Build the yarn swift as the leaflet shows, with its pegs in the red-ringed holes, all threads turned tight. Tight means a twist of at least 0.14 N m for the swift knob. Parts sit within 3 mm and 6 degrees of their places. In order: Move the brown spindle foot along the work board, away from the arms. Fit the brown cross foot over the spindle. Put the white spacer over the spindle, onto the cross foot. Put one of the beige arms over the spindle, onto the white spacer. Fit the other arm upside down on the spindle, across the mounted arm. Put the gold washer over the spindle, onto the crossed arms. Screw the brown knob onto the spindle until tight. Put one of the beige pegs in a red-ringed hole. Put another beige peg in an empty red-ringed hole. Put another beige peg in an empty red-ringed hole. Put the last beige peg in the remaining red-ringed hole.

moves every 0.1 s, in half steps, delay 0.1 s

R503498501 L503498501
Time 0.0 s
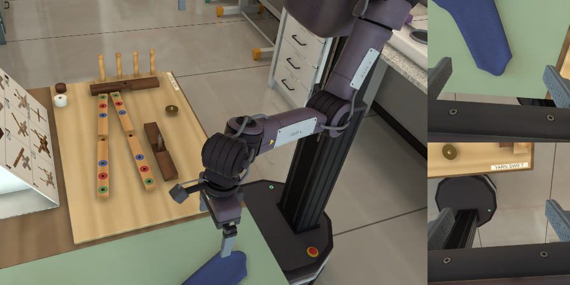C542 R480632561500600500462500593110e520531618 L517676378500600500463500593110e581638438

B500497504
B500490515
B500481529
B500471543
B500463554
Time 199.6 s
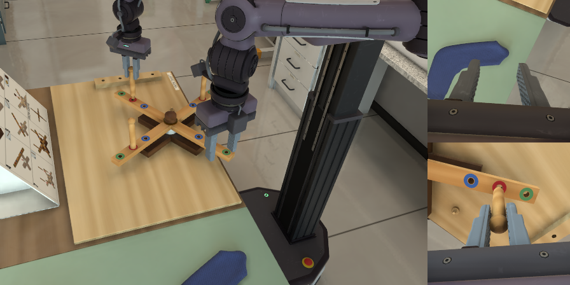C542 R451675515499600499404500529018e481574577 L517641400500600500581500558044e586553381

R501506502
R502506503
R502506503499500498500
R501508502
R501508502496500497500
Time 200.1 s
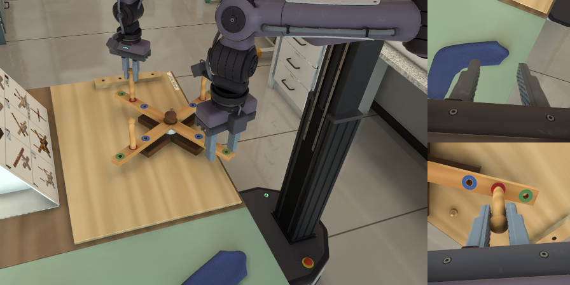C542 R451677515500600498404500529018e481575576 L517641400500600500581500558044e586553381

R499508503496498497500
R500508504497498495500
R500510504497500495500
R500510504
R501512502498500497500
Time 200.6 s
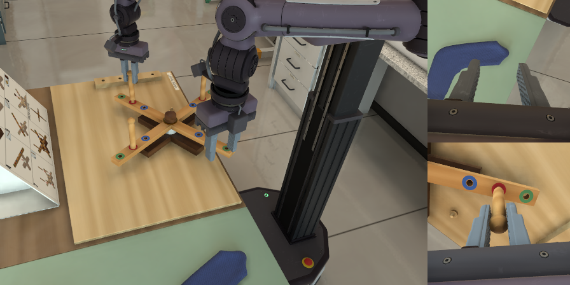C542 R450679516503600495404504528018e481577577 L517641400500600500581500558044e586553381

R501512502
R504514503
R504516503
R504516503499500498500
R504516503
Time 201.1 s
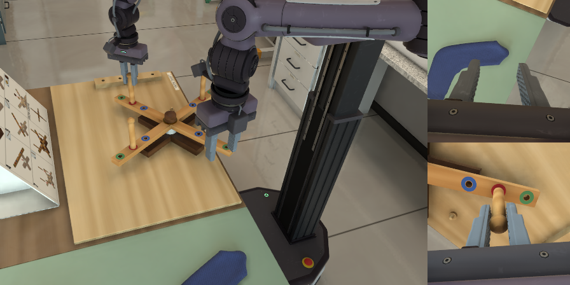C542 R450681516504600495404506528018e481578576 L517641400500600500581500558044e586553381

R504518503
R504518503499500498500e500504491
R505516504
hold
hold
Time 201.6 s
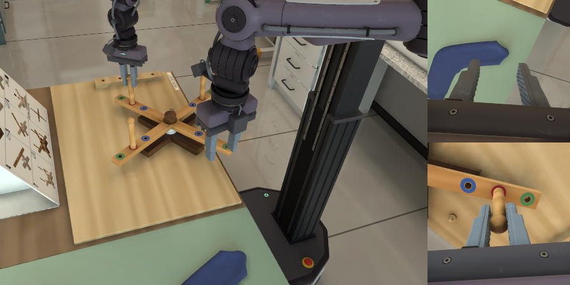C542 R450683516505600494404507528018e481578575 L517641400500600500581500558044e585553381

R506504503502500503500
R508494502505500504500
R508490502506500506500
R507488501506500506500
R507488501503502505500
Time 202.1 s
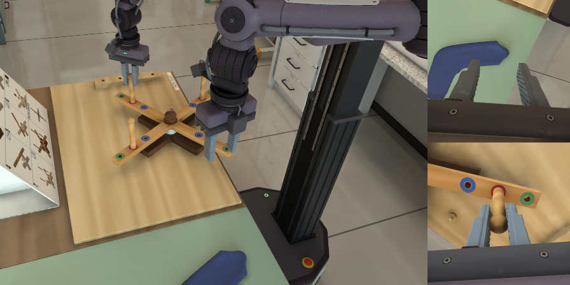C542 R451681516501600497404502529018e481577576 L517642400500600500581500558044e586553381

R507490501502502503528
R505494502
R503496501500500500500
hold
hold
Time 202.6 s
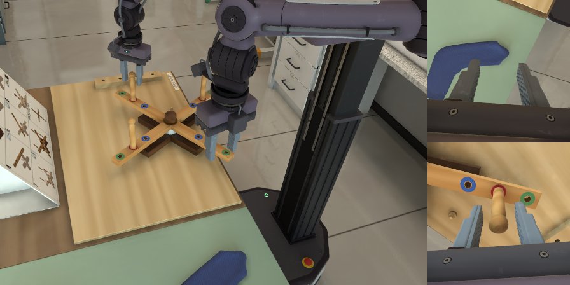C542 R451680515499600498404500530046e481576576 L517641400500600500581500558044e586553381

hold
hold
R504490503
R504478503
R501458502
R501444502500500500514
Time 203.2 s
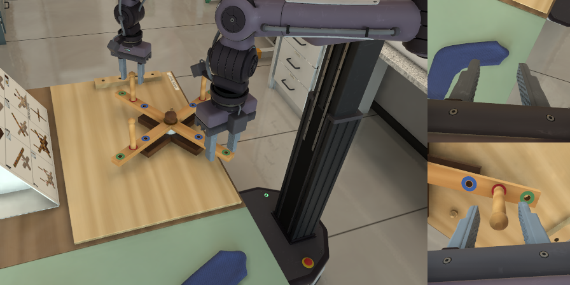C542 R452676515499600498404500529046e481574578 L517641400500600500581500558044e586553381

R501436502
R504438503e502470503
R504454503e501476497
R501472502 Le492496502
R501486502
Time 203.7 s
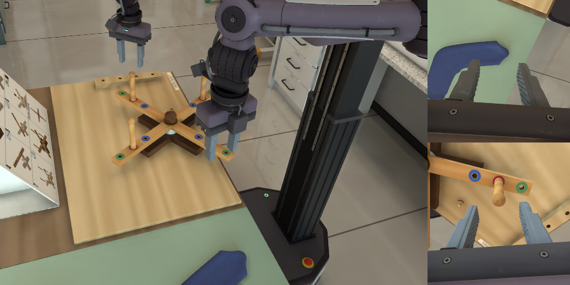C542 R452662516499600498404500530060e482567580 L517642400500600500581500558044e586553381

hold
hold
hold
hold
hold
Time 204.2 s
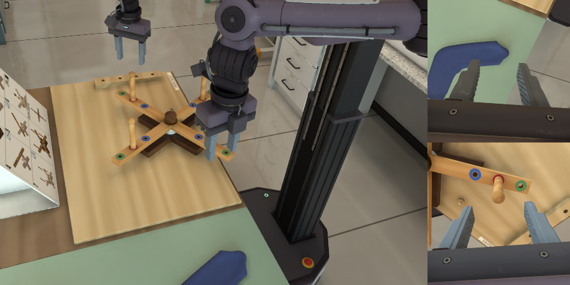C542 R451661516499600498404500530060e482567580 L517641400500600500581500558044e586553381

hold
hold
hold
hold
hold
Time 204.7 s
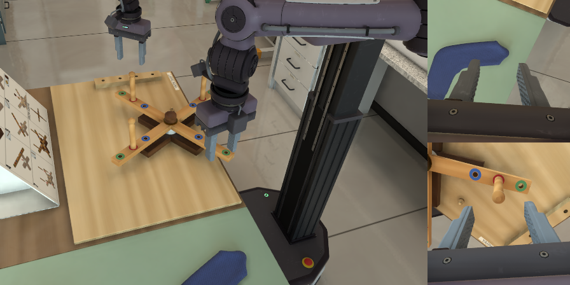C542 R451661516499600498404500529060e482567580 L517641400500600500581500558044e586553381

done
